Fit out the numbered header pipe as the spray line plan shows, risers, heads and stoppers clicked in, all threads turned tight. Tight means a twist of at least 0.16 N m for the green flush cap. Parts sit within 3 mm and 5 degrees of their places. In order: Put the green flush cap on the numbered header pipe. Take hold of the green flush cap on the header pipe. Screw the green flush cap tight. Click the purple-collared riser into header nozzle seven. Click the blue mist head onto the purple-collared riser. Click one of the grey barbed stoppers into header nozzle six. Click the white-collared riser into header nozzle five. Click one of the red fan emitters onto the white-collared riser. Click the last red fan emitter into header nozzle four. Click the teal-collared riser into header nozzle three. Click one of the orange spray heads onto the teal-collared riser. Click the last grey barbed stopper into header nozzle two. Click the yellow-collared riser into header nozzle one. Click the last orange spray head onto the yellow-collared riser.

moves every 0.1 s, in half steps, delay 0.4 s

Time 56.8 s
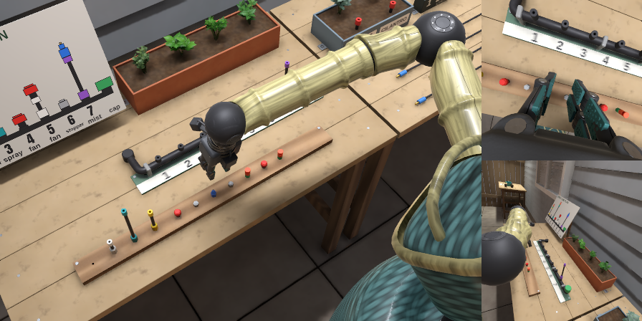C555 R484764427486597521583500555032e602691459

R499522498e501516502
hold
hold
R503498501
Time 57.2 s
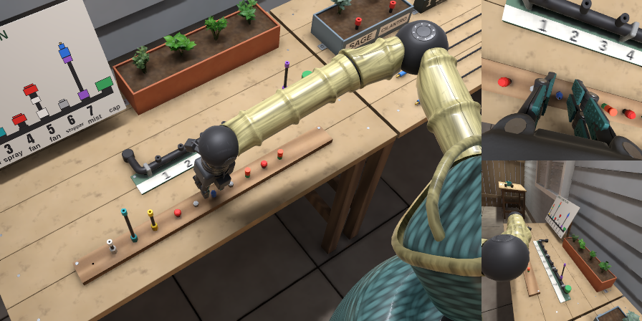C555 R481776422486597521583500555032e597697459

hold
hold
R498498501
R498498501502500499468
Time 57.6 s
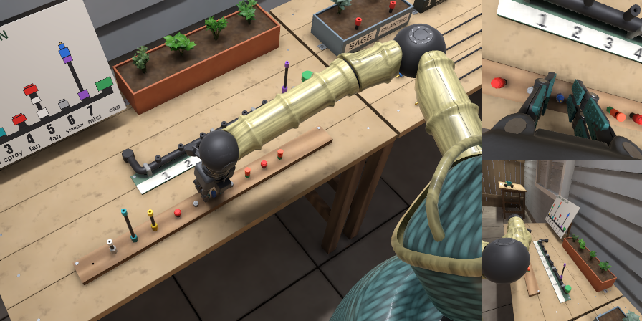C555 R481778422486597521583500555032e596699459

hold
R500500500500500500500
hold
hold
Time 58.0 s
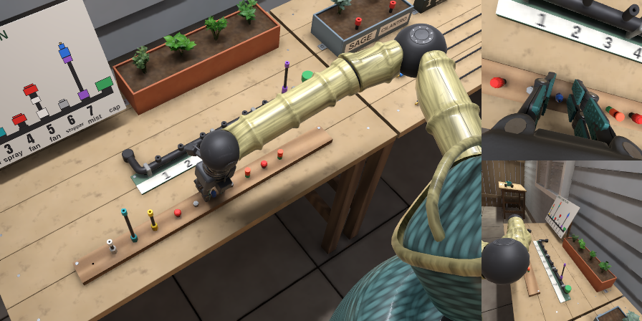C555 R481778422486597521583500555032e597699459

hold
hold
hold
hold
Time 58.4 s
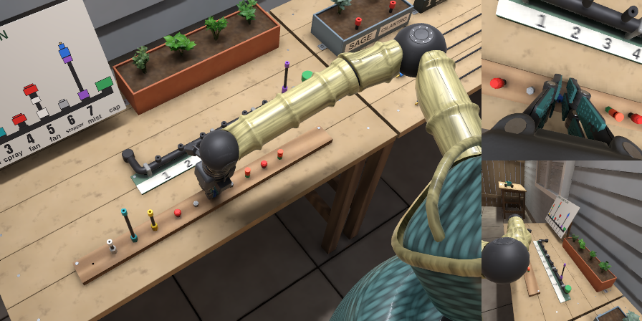C555 R481778422486597521583500555012e597699459

hold
R502500499
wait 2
R500488500
R503474501
R507460510
R515450522
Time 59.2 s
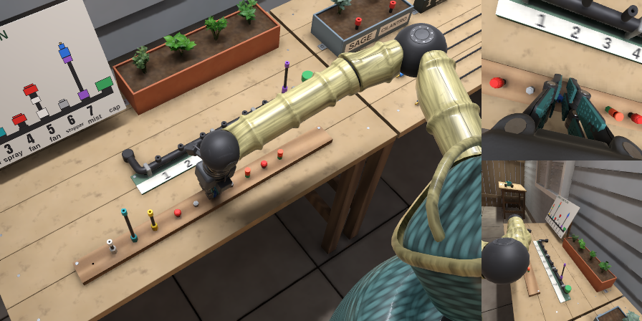C555 R481778422486597521583500555012e597699459

R527446546e547478504
R539442565e569480506
R547444575e579478505
R550442581e578476501
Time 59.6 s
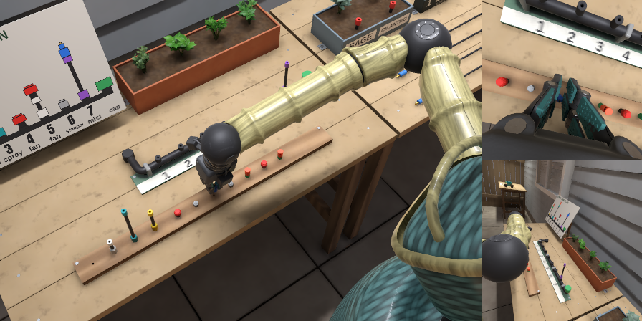C555 R482772424486597522583500555012e598696459

R549442583e573478498
R548442581e572480496
R551440583e567480494
R551438583e565480492
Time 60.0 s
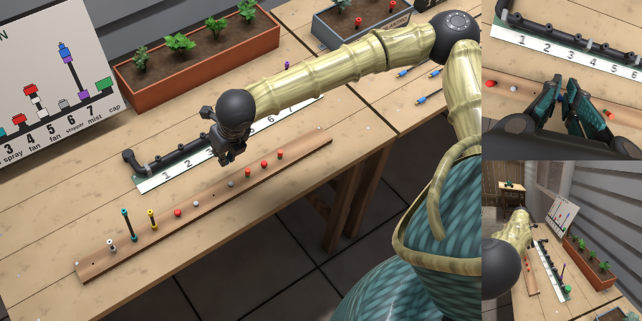C555 R491760438485597521583500556012e612691460

R551440583e562482491
R550442581e551484490
R551444583e553486490
R552446586e547488489
